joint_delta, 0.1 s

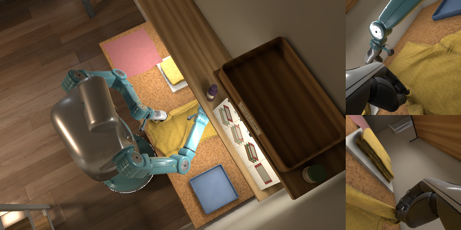R joints 44 24 -47 72 60 -24 -40, 636 -100 63, 51 14 -85, 50 76 42, 0, tips 15 42 123, 21 56 125, 4 53 124. L joints 45 7 -80 120 8 -100 60, 327 -62 95, 2 5 -100, -90 44 1, 0, tips 7 -50 120, 18 -52 124, 3 -55 126. Torso joints 335. Base. Camera 108 -497 1698, 17 25 -95, 81 -59 -1

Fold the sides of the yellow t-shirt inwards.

R497517490493550516460500t501508497i499492497m500499500 L498453469439473506498500t511483492i502516493m501510494
